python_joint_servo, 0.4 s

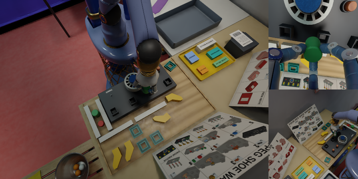R joints -23 18 -30 114 11 51 -84, 458 -22 161, 0 0 -100, 33 94 0, 28, tips 0 -22 146, 19 11 146, -18 11 146. Torso joints 519. Base. Camera 670 -166 726, -37 14 -92, 48 87 -6
arm.servo_j([-0.395, 0.313, -0.523, 1.993, 0.197, 0.883, -1.467])
arm.gripper.move(0.028)
arm.move_thumb(0.000, -0.022, 0.146)
arm.move_index(0.019, 0.011, 0.146)
arm.move_middle(-0.018, 0.011, 0.146)
torso.move(0.519)
base.move(0.000, 0.000, 0.000)

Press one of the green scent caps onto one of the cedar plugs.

arm.servo_j([-0.564, 0.122, -0.395, 2.173, 0.075, 0.860, -1.473])
arm.gripper.move(0.013)
arm.move_thumb(0.000, -0.002, 0.135)
arm.move_index(-0.006, -0.004, 0.131)
arm.move_middle(0.006, -0.005, 0.130)
